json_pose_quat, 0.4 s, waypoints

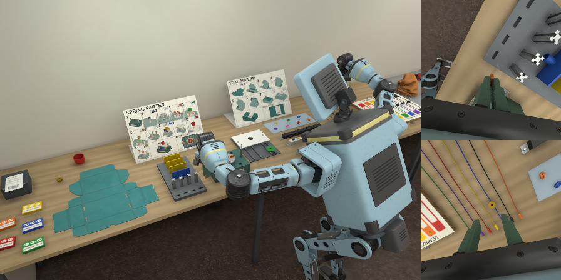R 533 -571 979, 0 0 -100, 48 88 0, 40. L 479 511 884, 0 0 -100, 99 14 0, 5. Base. Camera -564 1241 2002, 66 -48 -58, -59 -80 -1
{"right": {"position": [0.533, -0.571, 0.979], "rotation": [0.002, -0.246, -0.969, 0.001], "gripper": 0.040}, "left": {"position": [0.479, 0.511, 0.884], "rotation": [0.003, -0.656, -0.755, 0.000], "gripper": 0.005}, "base": [0.000, 0.000, 0.000]}

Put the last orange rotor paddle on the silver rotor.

{"right": {"position": [0.533, -0.571, 0.980]}, "left": {"position": [0.489, 0.423, 0.915], "rotation": [0.006, -0.370, -0.929, -0.001], "gripper": 0.000}}
